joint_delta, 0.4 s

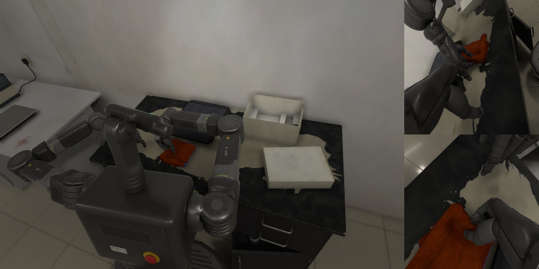R joints 103 2 -98 78 93 -64 -3, 484 113 19, -6 -32 -95, 17 93 -32, 6, tips 15 31 125, 16 60 126, 6 44 74, -10 40 66, -22 40 59. L joints 71 78 -56 120 103 -62 -35, 435 264 77, 9 1 -100, -34 94 -2, 48, tips 15 -4 124, 15 -89 126, 6 -44 74, -10 -40 66, -21 -39 60. Torso joints 149. Base. Camera -209 -303 870, 68 23 -70, 22 -97 -10

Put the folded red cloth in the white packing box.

R517467480463524459489494t500509499i501491499m500500500r500500500l501500499 L502500501501500499501499t500500500i500501500m500500500r500500500l500500500 B500500500
